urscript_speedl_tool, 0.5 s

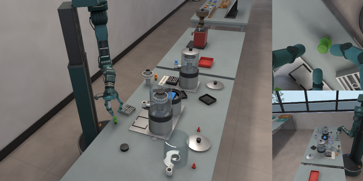R -189 911 1192, 11 96 -27, 17 25 95, 47, tips 0 -32 152, 28 16 152, -27 16 152. Base. Camera 1008, -3 54 84, 100 5 0

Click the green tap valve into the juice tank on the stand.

speedl(in_tool([0.006, 0.016, 0.056, 0.00, 0.00, 0.00]), a=5)
rq_move(201)
set_thumb([0.000, 0.017, 0.000])
set_index([-0.013, -0.007, 0.000])
set_middle([0.008, -0.005, 0.000])
set_base([0.000, 0.000, 0.000])
